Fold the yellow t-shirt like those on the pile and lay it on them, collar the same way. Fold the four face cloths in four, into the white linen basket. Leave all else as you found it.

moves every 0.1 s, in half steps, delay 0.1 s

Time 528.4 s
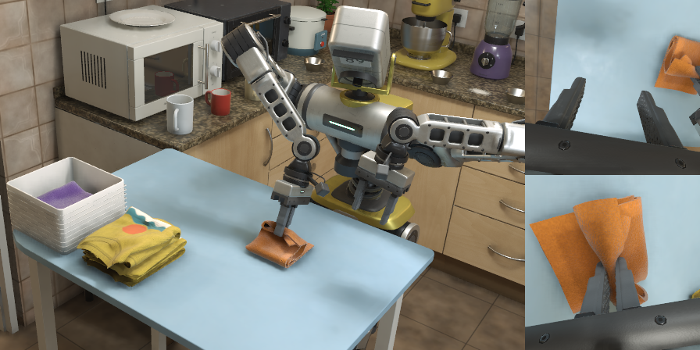C527 R520714596476592468446460425009e492613646 L565682570482598500420485557060e647633568

R510522513e531502484
R503512505496502502500
hold
R500500500499500502500
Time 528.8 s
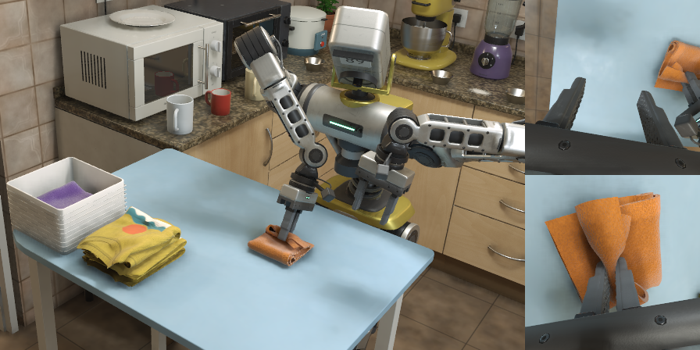C527 R522718599473589463448454428009e499613642 L565682570482598500420485557060e647633568

R500500500
R500498500500500500514
R503488502501500498500
R503472505502500497508
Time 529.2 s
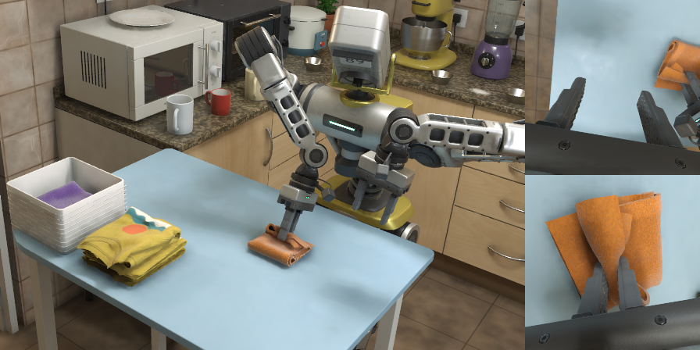C527 R522718599472589463448453428023e499613642 L565682570482598500420485557060e647633568

R507458511508500493500
R507450511514498488505
R499452502518498481500
R485462490516498474505
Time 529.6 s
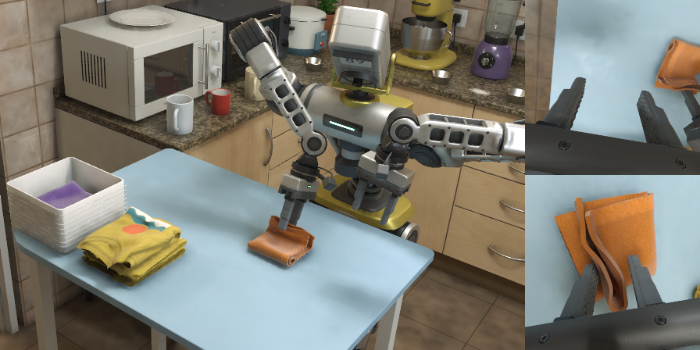C527 R523711601477592468447460425036e494609649 L565682570482598500420485557060e647633568

R471472482515496471500
R465478477515496471505
R467486474515496471500
R473494473515498471500
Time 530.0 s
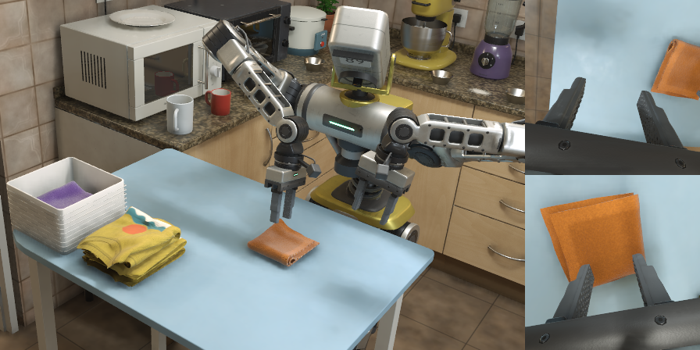C527 R518704598496598479442481421046e477615656 L565682570482598500420485557060e647633568

R477504474517498473500
R479510475517500473500
R479520475516500474500
R480524477514500473505
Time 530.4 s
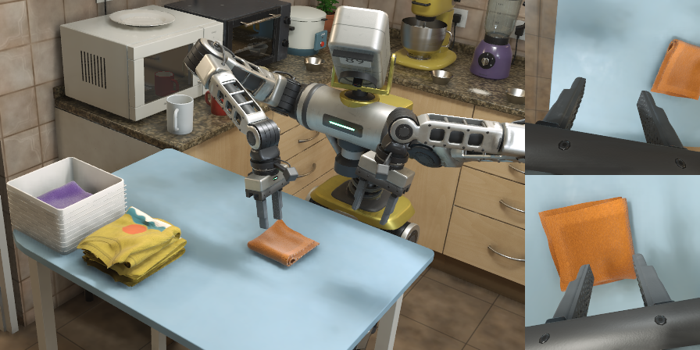C527 R513704592517598491441503419046e468627656 L565682570482598500420485557060e647633568

R487526482512500479500
R492520488508500486500
R497512495503500493500
hold
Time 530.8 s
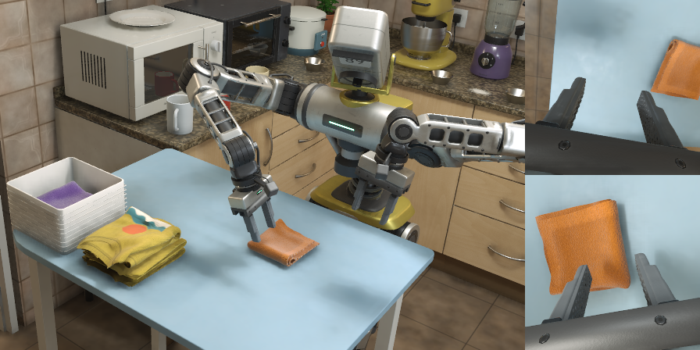C527 R510709589533595500443519420051e464638653 L565682570482598500420485557060e647633568

hold
hold
R503506500
R508516499
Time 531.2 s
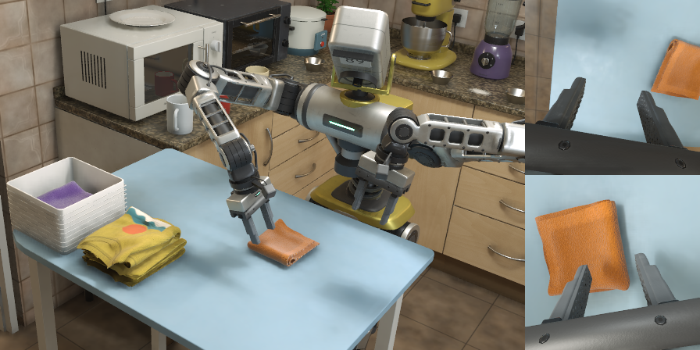C527 R510709588534594500443520420051e464639653 L565682570482598500420485557060e647633568

R511526499502500501500
R513532500e508504486
R513534500
R514534501
